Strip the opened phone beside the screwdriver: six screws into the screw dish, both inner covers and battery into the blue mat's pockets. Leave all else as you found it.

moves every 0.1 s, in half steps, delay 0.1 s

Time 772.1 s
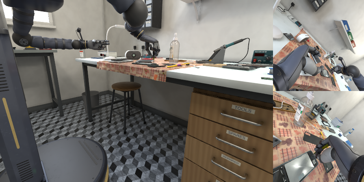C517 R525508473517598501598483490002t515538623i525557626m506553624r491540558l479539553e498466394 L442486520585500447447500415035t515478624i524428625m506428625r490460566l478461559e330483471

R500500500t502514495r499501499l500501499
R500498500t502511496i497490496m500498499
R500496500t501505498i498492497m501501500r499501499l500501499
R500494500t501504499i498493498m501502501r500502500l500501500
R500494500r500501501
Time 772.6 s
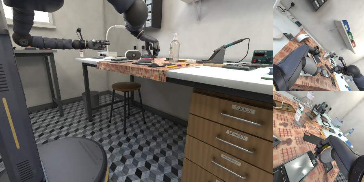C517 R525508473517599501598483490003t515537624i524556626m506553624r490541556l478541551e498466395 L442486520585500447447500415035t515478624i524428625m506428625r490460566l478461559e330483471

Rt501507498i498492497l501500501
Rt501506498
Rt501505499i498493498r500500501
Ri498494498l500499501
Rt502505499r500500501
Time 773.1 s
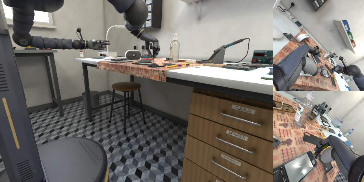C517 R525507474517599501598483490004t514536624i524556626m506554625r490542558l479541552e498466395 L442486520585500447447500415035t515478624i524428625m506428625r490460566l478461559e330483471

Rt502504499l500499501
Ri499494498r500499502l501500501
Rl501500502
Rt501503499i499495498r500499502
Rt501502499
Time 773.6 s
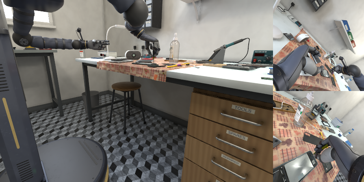C517 R525507474517599501598483490004t515536624i525556626m506554625r490541560l479540554e498466395 L442486520585500447447500415035t515478624i524428625m506428625r490460566l478461559e330483471

Rr500500502l500499501
Rt501505499
Rt502507498i498495498r500500501
Rt502509497i498494498m500499499r500501498l500501499
Rt502508498l501501498
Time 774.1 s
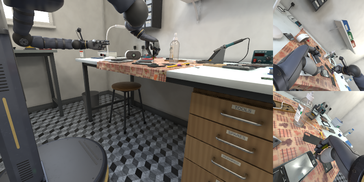C517 R525507474517599501598483490005t515536624i524556626m506555625r490541562l479539556e498466395 L442486520585500447447500415035t515478624i524428625m506428625r490460566l478461559e330483471

Rm500498499r500500497
Ri498492497r500501497l500501498
R501500498l500501498
R500500496498500499500r500501498
R500500493t501506498i499493498m500499500
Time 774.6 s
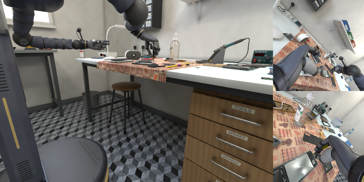C517 R525507473517599501598483490004t515536624i524556626m506555625r490542558l478541553e498466395 L442486520585500447447500415035t515478624i524428625m506428625r490460566l478461559e330483471

R500500496498502499500i499494498
Rr499500500
Rt501505499m500499500r499499501l500500501
Rm499500500
Rr500499502l500499502
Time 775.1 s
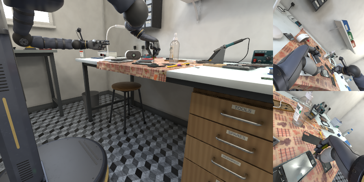C517 R525507473518598499598482490005t515536624i525556626m506555625r490542557l478541552e498466394 L442486520585500447447500415035t515478624i524428625m506428625r490460566l478461559e330483471

Rt502504499
Rm501500500
Ri498495499r500500501l501500501
hold
Ri499496499r500500501
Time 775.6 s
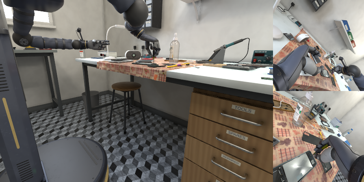C517 R525507473518598499598482490005t515535625i525556626m506555625r490541560l478540554e498466395 L442486520585500447447500415035t515478624i524428625m506428625r490460566l478461559e330483471

Rt501503499r500500501l500499501
Rr500500502l500499502
Rt500502499
Ri499497499
R498500499500494500500t500503499r500499501l501500501
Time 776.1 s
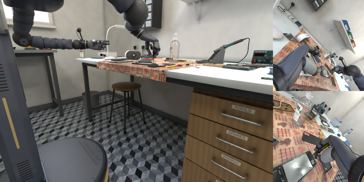C517 R525507473518598499598482490006t515535625i525556626m507555626r490541562l478539556e498466395 L442486520585500447447500415035t515478624i524428625m506428625r490460566l478461559e330483471

R499500497500480500500t501506498i499496498l501500500
R501500498500470500500t501507498m500499499r500500499
R501500498500466500500t501508498r500501498l500501498
R501500498500466500500t502509497i498494498m499497498r500500497e523488460
R501500498500466500500t502512497i498493498m499496499r500500497l500501498
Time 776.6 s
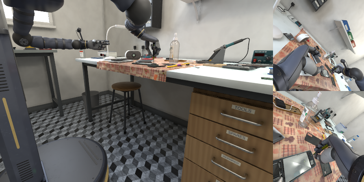C517 R525507472518598503598482509005t515535624i525556626m507555625r490541562l479540556e501466388 L442486520585500447447500415035t515478624i524428625m506428625r490460566l478461559e330483471

R502500501500466500500m499496498l500501498
R500500500502466501500i498492497r500501497l500501498
R501500498502466501500t501509497m500498499l500501498
R504500498500466500500t501506498i498493497m501500500r500501498l500501498
R503500499500466500500t501505498i498494498r500501499
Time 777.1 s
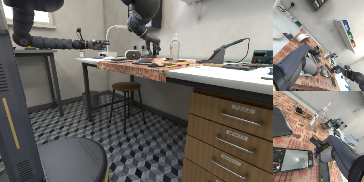C517 R525507473516598508590482541003t515537624i524556626m506554624r490542558l478541553e506462377 L442486520585500447447500415035t515478624i524428625m506428625r490460566l478461559e330483471

R503498499501466498500r500501500l501499500e519478467
R501500498503468499500r500500501l501499501
R500500500502476501500t502507498
R500502500499486502500t502508498i499493498
R503502499500494500500r500500499
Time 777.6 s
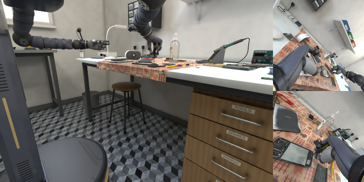C517 R526507473513598513574481565004t515536624i524556626m506554625r490542558l479541552e510458369 L442486520585500447447500415035t515478624i524428625m506428625r490460566l478461559e330483471

R500500500t501508498l500500499
Rt501507498
Rt501506498
Rt501505499i498494498r500500501l500500501
Rt501504499i498495498m500500501r500500502
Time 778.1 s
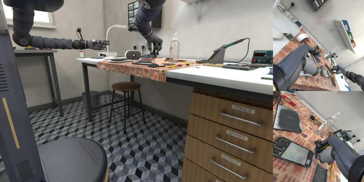C517 R526507473513598514572481567004t515536624i525556626m507555625r490542557l478541552e510457369 L442486520585500447447500415035t515478624i524428625m506428625r490460566l478461559e330483471

Rl501499502
Rr500500502
Rt501504499l501500502
Rt501503499i499496498m500500499r500499502
Ri499496499l500500502
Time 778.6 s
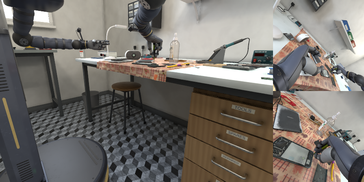C517 R526507473513598514572481567005t515536624i524556626m506555626r490542560l479540554e510457369 L442486520585500447447500415035t515478624i524428625m506428625r490460566l478461559e330483471

Rt501502499r500499502
Rt501506498i499495498m500499499
R501500498t502508498i498494498m500498499r499500499l500500499
Rt502510497m500497499r499501498l500500498
Rt502512497i498493498m500496499r500500497
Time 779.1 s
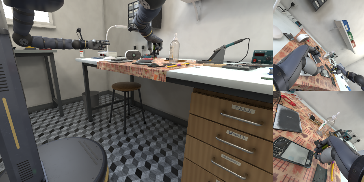C517 R526507472513598514572481567005t515536624i524556626m507555625r490541561l478540555e510457369 L442486520585500447447500415035t515478624i524428625m506428625r490460566l478461559e330483471

R500502500t502510497r500501497l501501498
R500504500m499497499l501501498
Rt501507498i498493498m499498499r500501498l500501498
Rt501505499i499494498m500499500r500501499
R500502500t501504499i499495498m501500500l500500501
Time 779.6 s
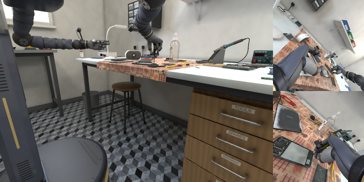C517 R526508472513598514572481567004t515536624i524556626m506555625r490542557l478541552e510458369 L442486520585500447447500415035t515478624i524428625m506428625r490460566l478461559e330483471

Rr500500502l501499502
Rt501504499
Rt501503499i499496499r500499503l501499502
Rm499500500
Rr500499502l500499502
hold
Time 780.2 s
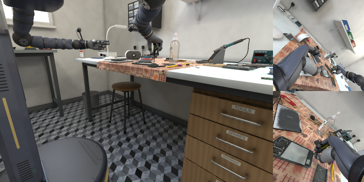C517 R526508472513598514572481567005t515535624i525556626m506556626r490541561l479540555e510458369 L442486520585500447447500415035t515478624i524428625m506428625r490460566l478461559e330483471

Rt501505498m500499499l500500501
Rt501506498i498495498l500501500
Rt501507498i498494498m500498499r500501499l500501499
Rt501508498m500497499r500501498l500501498
Rt501510497i498492497r500500497
Rt502513496i498491496m500496498r500500497l501501498
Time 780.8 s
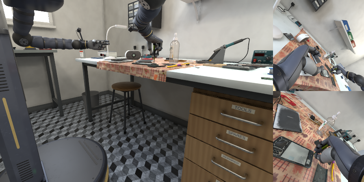C517 R526508473513598514572481567004t515536624i524556626m506555625r490542560l478541555e510458369 L442486520585500447447500415035t515478624i524428625m506428625r490460566l478461559e330483471

R500502500l500501498
Rt501508497i498493497m500498499r499501498l500501498
R500502500t501509497l500500498
Rt501510497i498492497m500497499r500501498
Rt502513496i498490497m500495498r500501499
Rt502516494i498489496m500494497
Rt502515495
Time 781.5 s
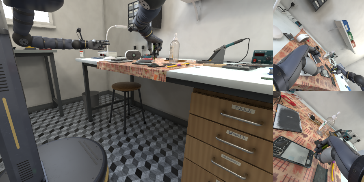C517 R526508473513598514572481567004t515537624i524556626m506555625r490543556l478541551e510458369 L442486520585500447447500415035t515478624i524428625m506428625r490460566l478461559e330483471

Rt502513496i498491496m499496498
Rt502511497i497491497
Ri497492497m499497499
Rt502510497m500497499
Rt502509497i498492497m500498499
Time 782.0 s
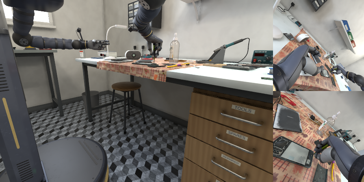C517 R526508472513598514572481567003t515537624i524556626m506555625r490543556l478541551e510458369 L442486520585500447447500415035t515478624i524428625m506428625r490460566l478461559e330483471

Rt502508497
Rt502507498i499493498m500499500
hold
R500500500t502510497i498492497m500497499
R500498500t501509497m500498499
R500498500t501507498i498493497
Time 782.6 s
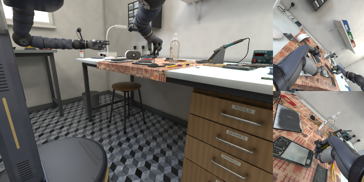C517 R526508472513598514572481567004t515537624i524556626m506555625r490543556l478541551e510458369 L442486520585500447447500415035t515478624i524428625m506428625r490460566l478461559e330483471

Rt501504499i499494498m500499500r500500501l500500501
Rt502505499r500499502
Rl501499502
R500502500i498495498
R500506500t501504499m500499499r500500501
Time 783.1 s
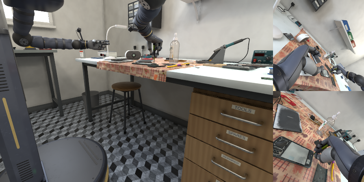C517 R526508472513598514572481567004t515536624i525556626m506555626r490542558l478541553e510458369 L442486520585500447447500415035t515478624i524428625m506428625r490460566l478461559e330483471

Rr500500502l500500501
hold
Rt502505499l500500501
Rt502507498i499494498m500498499
Rt502508497r500500499l500500499
Rr500500498
Ri498493498l500501498
Rt502511497i497492497m500497499r500501498
Rt502514496i497490497m500495498
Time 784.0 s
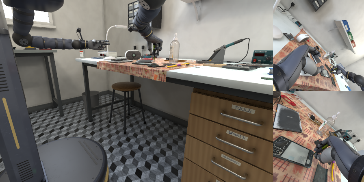C517 R526508472513598514572481567004t515536624i525556626m506555625r490542558l478541553e510458369 L442486520585500447447500415035t515478624i524428625m506428625r490460566l478461559e330483471

Rr500501498l501500499
Rt502512496i498491496m500496498
Rt502509497i498492497m500497499
Rt502506498i498494497m500499499
Rm500499500
